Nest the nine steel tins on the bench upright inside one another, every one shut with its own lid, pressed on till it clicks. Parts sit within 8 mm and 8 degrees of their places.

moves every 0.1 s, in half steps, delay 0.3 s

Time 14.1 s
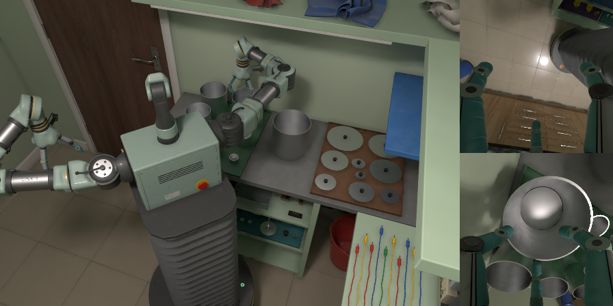C547 R506790620500600500458500409082t500451647i542525647m458525647e546729562 L334755482500600500590500543142t500582647i571459647m429459647e307718421

R518468474
R530480470
R538506472
R530518482
R518516490
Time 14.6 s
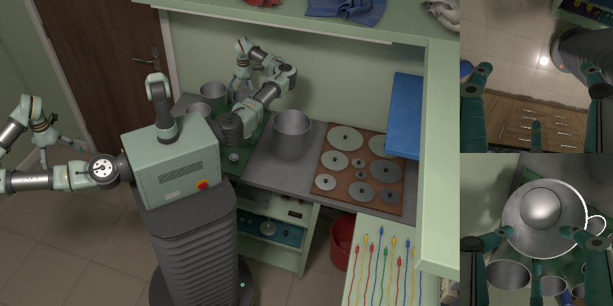C547 R507788618500600500458500409082t500451647i542525647m458525647e547729561 L334755482500600500590500543142t500582647i571459647m429459647e307718421

hold
hold
hold
hold
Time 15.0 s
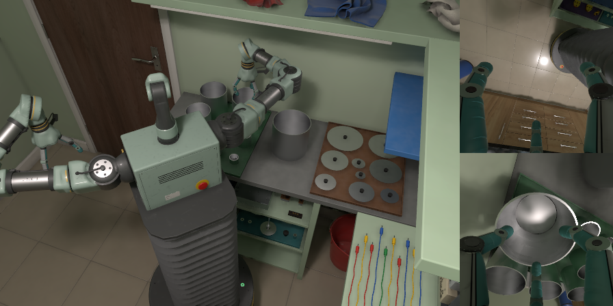C547 R512790616500600500458500409082t500451647i542525647m458525647e552729558 L334754482500600500590500543142t500582647i571459647m429459647e307718421

R502514496
R502532498
R502554498
R500566498
R500564498
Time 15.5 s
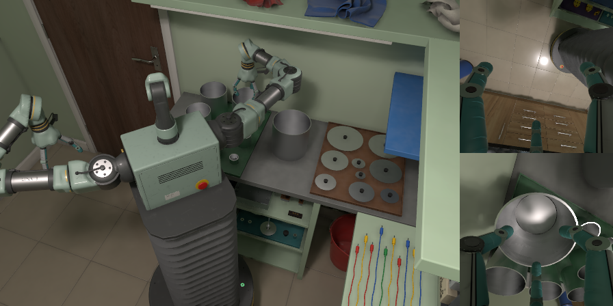C547 R512790616500600500458500409082t500451647i542525647m458525647e552730557 L334755482500600500590500543142t500582647i571459647m429459647e307718421

R500556498t500496500i504502500m496502500
R500536498t500488500i511506500m489506500
R500520496502500500500t500483500i515509500m485509500
hold
